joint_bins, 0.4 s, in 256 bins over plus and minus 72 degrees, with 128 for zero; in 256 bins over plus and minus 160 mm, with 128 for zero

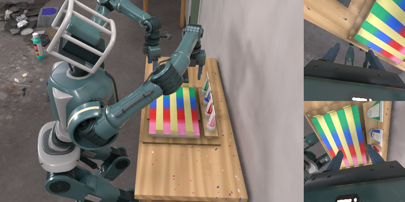R joints 128 6 -109 68 -51 92 -17, 478 -2 183, 1 -1 -100, 96 -28 1, 70. L joints 144 41 -119 116 -51 84 63, 356 159 151, 1 0 -100, 1 -100 0, 80. Torso joints 258. Base. Camera 47 -1014 957, 19 74 -64, 97 -25 1

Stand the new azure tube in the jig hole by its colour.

130 129 130 136 129 126 134 162 128 128 128 128 128 128 128 186 128 128 128 128
